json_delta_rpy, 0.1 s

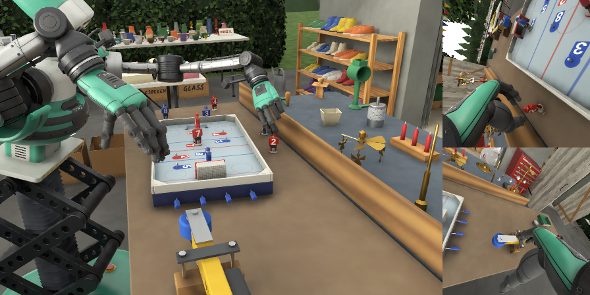R 457 -404 227, 0 0 -100, 97 -25 -1, 96, tips 15 -12 123, 21 106 124, 4 106 125, -13 107 122, -28 104 102. L 716 88 84, 44 0 -90, 2 100 0, 28, tips 15 -25 124, 24 -69 126, 6 -68 125, -10 -40 66, -21 -39 60. Base. Camera 674 -965 468, -10 91 -39, 99 10 -3

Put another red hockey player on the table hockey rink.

{"left": {"position": {"x": -0.2, "y": 0.1, "z": -7.5}, "rotation": {"roll": 0.0, "pitch": 0.0, "yaw": 0.2}}}
